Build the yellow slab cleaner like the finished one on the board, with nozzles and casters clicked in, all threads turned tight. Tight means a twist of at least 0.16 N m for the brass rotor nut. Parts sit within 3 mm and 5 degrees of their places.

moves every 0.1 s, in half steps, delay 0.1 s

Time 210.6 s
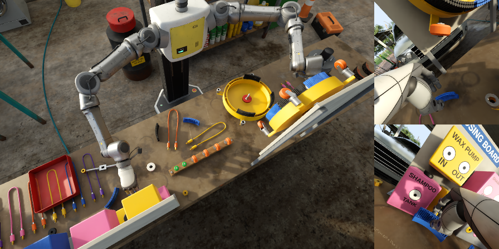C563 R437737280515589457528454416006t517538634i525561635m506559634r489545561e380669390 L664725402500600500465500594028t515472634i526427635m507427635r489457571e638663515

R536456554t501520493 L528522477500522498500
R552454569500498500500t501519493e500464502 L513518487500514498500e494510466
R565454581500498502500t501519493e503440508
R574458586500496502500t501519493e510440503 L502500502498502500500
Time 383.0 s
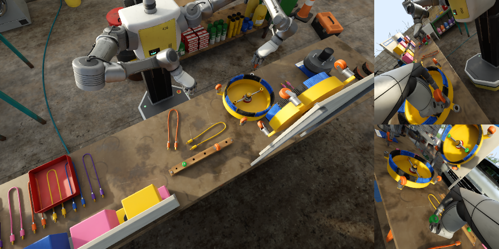C563 R498706408499600500586500450010t516532634i516569636m507548568r489546560e405630372 L600708463500600499584501554020t514476634i516428635m507452567r489454560e588642551

L499518506t499480495
Lt499480495
Lt499480495
Lt499480495
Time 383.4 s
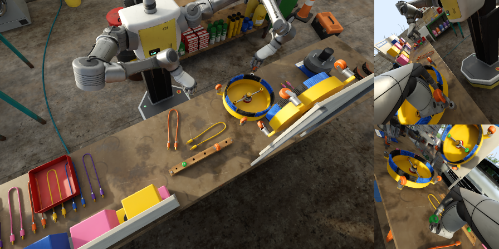C563 R498706408499600500586500450010t516532634i516569636m507548568r489546560e405630372 L601713464500600500587500549020t514476634i516428635m507452567r489454560e589643550

Lt499480495
R498498500 Lt499480495
R496498498 L496496498t499480495
Lt499480495
Rt500509498 L496496498t499480495
Rt500509498 Lt499480495
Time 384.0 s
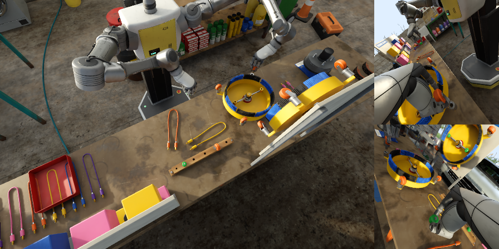C563 R498706407499600500586500450010t516532634i516569636m507548568r489546560e405630372 L601712464500600500587500549020t514476634i516428635m507452567r489454560e589643549

Rt500509498 Lt499480495
Rt500508498 Lt499480495
Rt500508498 L496504500t500470491i505529489m500500501
R496498500t500509498 L494516503502502500500t502460485i507538483
Rt500509498 L494522503t502459484i507538482
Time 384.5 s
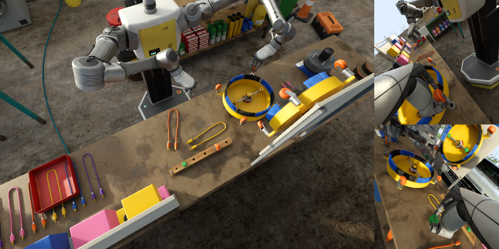C563 R498706407499600500586500450010t516532634i516569636m507548568r489546560e405630372 L600713464500600500587500549020t514476634i516428635m507452568r489454560e589643549

Rt500509498 L496516500t503458484i508539482
Rt500509497 L498508500t503458484m500500499
Rt500508497 L498506502t503459483
Rt500508497 L496506502t503459483i508540481
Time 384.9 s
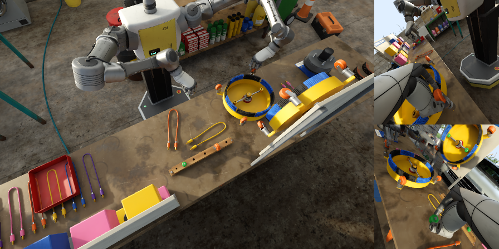C563 R498706407499600500586500450010t516533634i516569636m507548568r489546560e404630372 L600717464499600501588500548019t514475634i516429635m507452568r489454560e589645548

Rt500508498 L496506500t503459484
Rt500508498 L498508500t502460484
Rt500508498 L498510500t502460484
Rt500509498 L496514500t502460484
